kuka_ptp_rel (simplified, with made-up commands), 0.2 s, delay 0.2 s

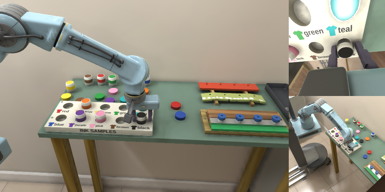R joints 70 47 2 75 -15 68 -104, 298 -575 38, 7 1 -100, 27 -96 1, 42. Torso joints 455. Base. Camera -274 -748 535, 80 20 -56, 24 -97 0

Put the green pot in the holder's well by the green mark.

PTP_REL {A1 -0.39, A2 -1.35, A3 0.02, A4 -0.95, A5 -1.01, A6 2.82, A7 -0.88}
